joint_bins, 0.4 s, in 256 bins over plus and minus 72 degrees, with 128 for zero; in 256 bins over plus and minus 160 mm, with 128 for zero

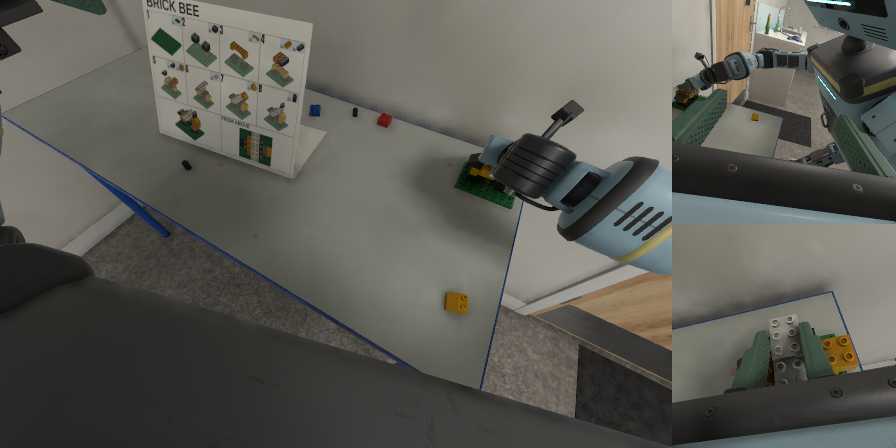R joints 105 37 -82 98 -162 77 83, 698 -228 86, 81 -22 -54, -27 -96 0, 31. L joints 65 52 16 105 -33 95 -36, 377 323 370, -13 -99 -7, -99 13 0, 110. Torso joints 315. Base. Camera 209 18 451, 52 14 -84, 26 -97 0

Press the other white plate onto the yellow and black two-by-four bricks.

127 128 128 128 129 128 128 1 128 128 128 128 128 128 128 255 128 128 128 128
